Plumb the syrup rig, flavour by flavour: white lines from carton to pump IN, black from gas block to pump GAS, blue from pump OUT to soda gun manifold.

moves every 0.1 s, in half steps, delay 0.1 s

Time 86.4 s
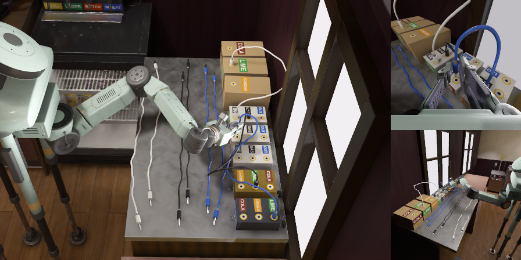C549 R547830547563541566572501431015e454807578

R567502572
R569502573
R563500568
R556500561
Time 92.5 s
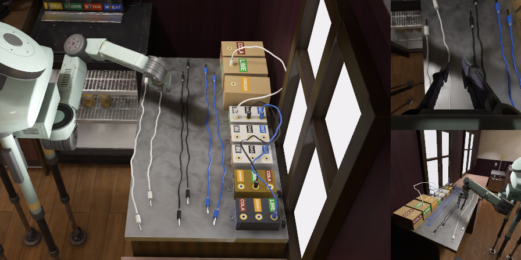C549 R471837605507586550600496493027e388799615

R437514584498492490500
R443518581500494492500
R450520576500494492500
R459520566501496493500
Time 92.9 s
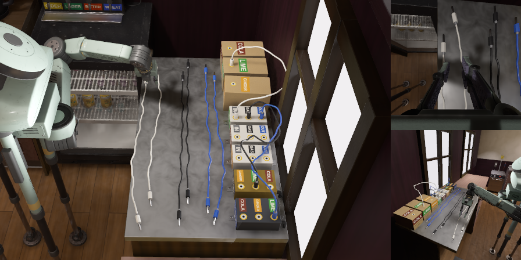C549 R457840623510587548599489499027e366805617

R472516550501498493500
R484512532
R492506514
hold
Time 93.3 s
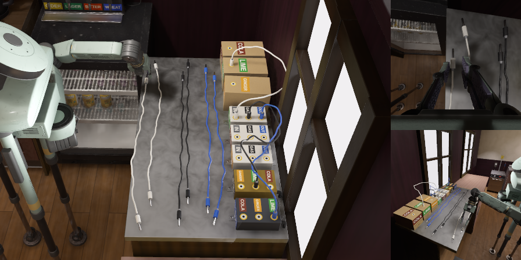C549 R451844635513587548599484501027e355812616

hold
hold
R501510499
R501520499
R501532499
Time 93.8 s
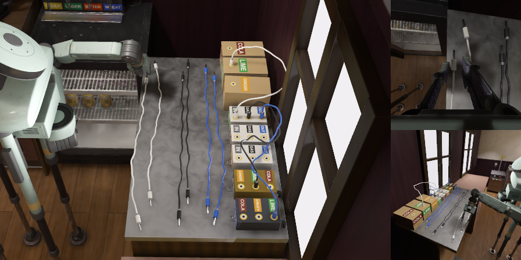C549 R450845635513586549599484501027e355812616

R501540499
R501540499
R501532499
R500520500
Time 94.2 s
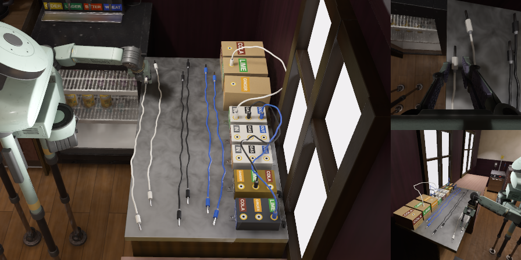C549 R451853635513586549599484501027e355815617

R500510500
R500504500
hold
R500500500501500501473
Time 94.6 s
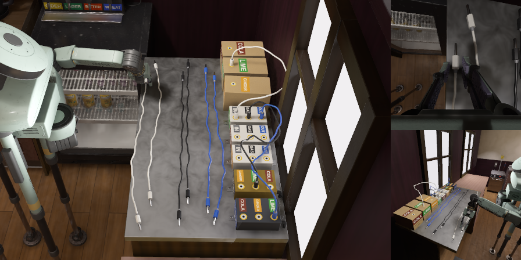C549 R451856635513586549599484501027e354817617

hold
hold
hold
hold
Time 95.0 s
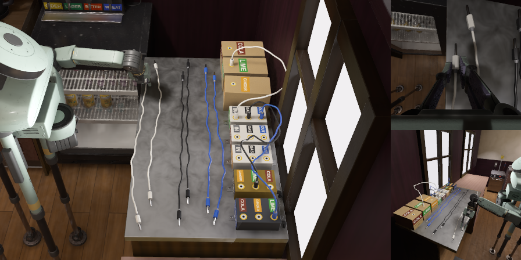C549 R451856635513586549599485501016e355817617

hold
hold
hold
R500496500499500499500
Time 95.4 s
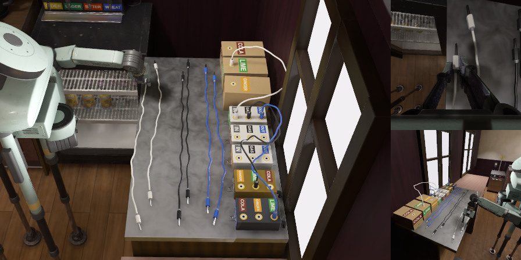C549 R451856635513586549599485501015e355817617

R503490500499498499500
R510480498496494496500
R517474497493488493500
R525474494490480490500
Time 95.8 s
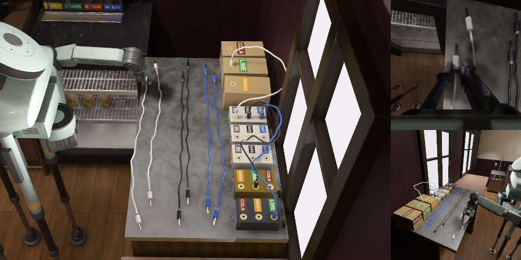C549 R452853634513587547598482505015e355816618

R531474491487476488500
R535478489487474485500
R539480490485474483500
R544482489485474483500
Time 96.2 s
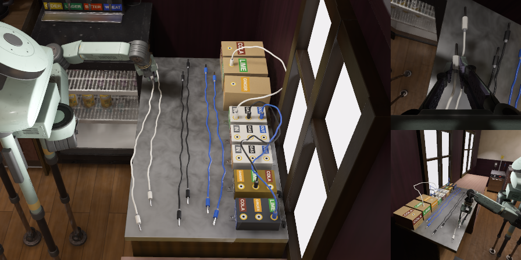C549 R459847632514590541593474525015e363814619

R545486487485474483500
R549488489485472481500
R551488490484474479500
R552488491484474479500
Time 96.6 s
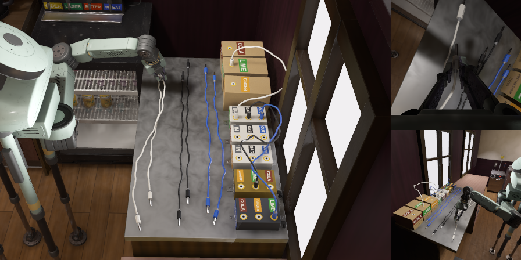C549 R470844630519592534582467546015e372814620

R552490494484474479500
R554490498485476478500
R554488501485476478500
R554484507485476478500
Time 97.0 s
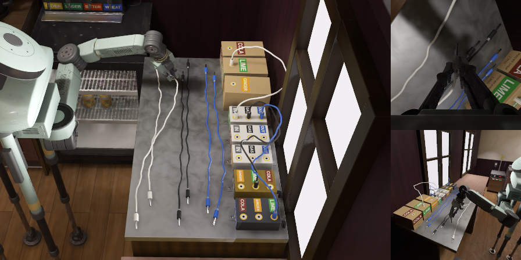C549 R483841629528592526563462567015e381817621

R553482514487478476500
R552480521485478475500
R549478527485480475500
R546476533484480474500
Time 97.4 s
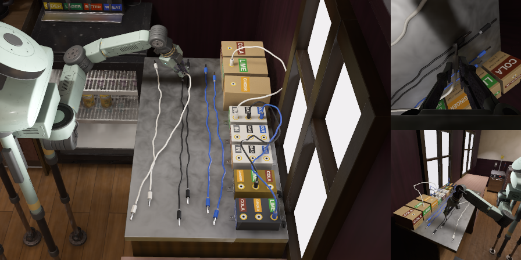C549 R493838632539590522547461579015e385818622

R543474536484480474500
R542474540484482474500
R541472544484484474500
R541470547482484472500
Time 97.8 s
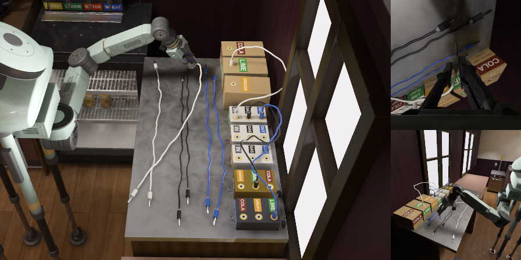C549 R502832641553583517527465589015e389822622

R540472546484484474500
R540472548484486474500
R540470548482488472500
R541470550481490471500
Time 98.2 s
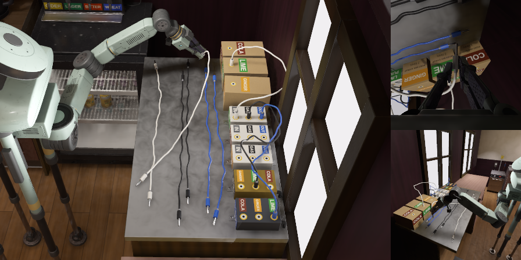C549 R511826651566574513511474596015e394825622

R542472548479492472500
R547472547478492474500
R552470547477494472500
R556476539479496475500
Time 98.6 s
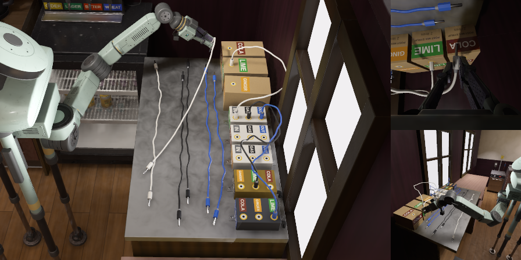C549 R521819662580560505502489599015e402827620

R560484532482498481500
R564490522488498486500
R561496511493498490500
R545500504
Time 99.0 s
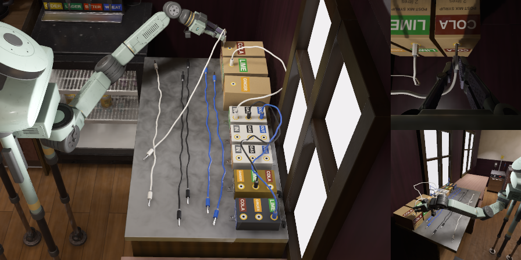C549 R534817668587550499500501600015e417824615

R530500501
R514500500
R504498501
hold
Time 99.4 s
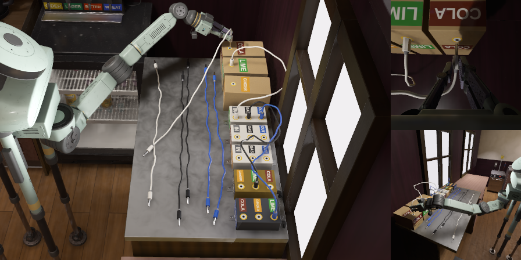C549 R540817669587549500499502600015e426820610

hold
hold
hold
hold
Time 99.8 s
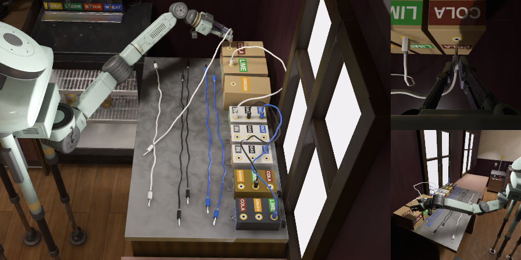C549 R540817669587549500499502600015e426819610

hold
hold
hold
R500506500499500501500
R500514500
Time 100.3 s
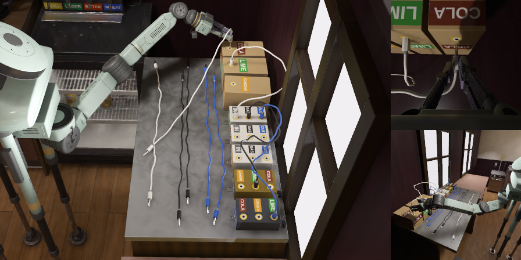C549 R540817669587549500499502600015e426819610

R500518500
R500522500
R500526500499500501500
R500532500
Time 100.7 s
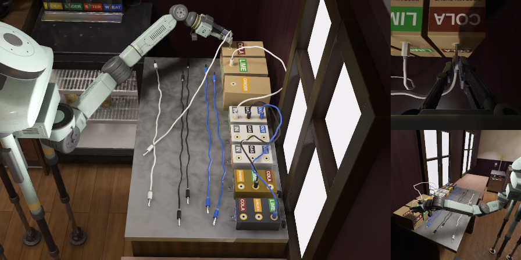C549 R540820669587549499499502600015e425822611

R500536500499500504500
R503544500499500507500
R503548500
R506544500499500507500
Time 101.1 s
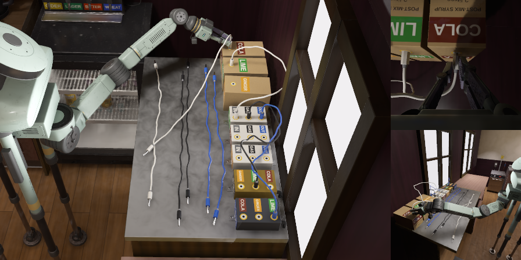C549 R540826669586550500499502600015e423827612

hold
R503526500
R503516500497500503500
R501508499
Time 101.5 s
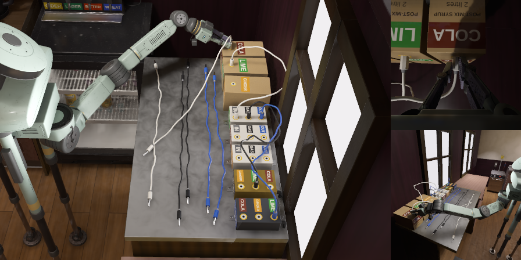C549 R540827669587550500499502600015e423827612

R501506499
R501506499499502501500
hold
hold
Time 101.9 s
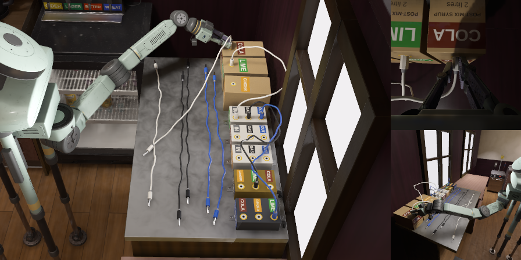C549 R540827669586550500499502600015e423827612

R501504499499500501510
R499502499500500500509
R493500499
R484498499
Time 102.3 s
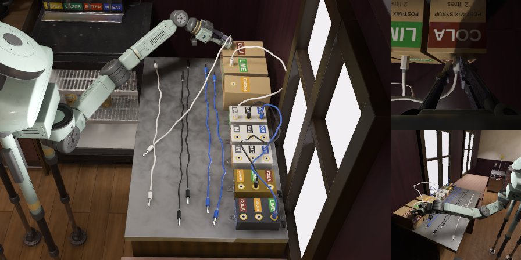C549 R540827668587550500499502600021e423827613

R467492497500502500500
R453486491503504500500
R443484479510508498500
R439488462516514498500e429544526
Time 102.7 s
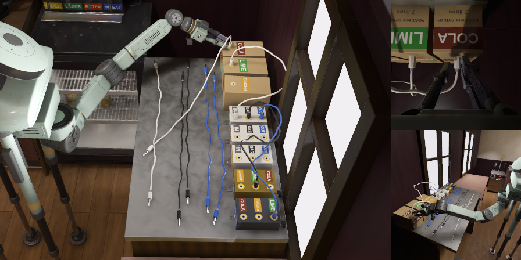C549 R533825668587550499500501600024e415830617

R445494445520520497503
R453500433524526495500
R458506428527528498500
R458510422527528501500
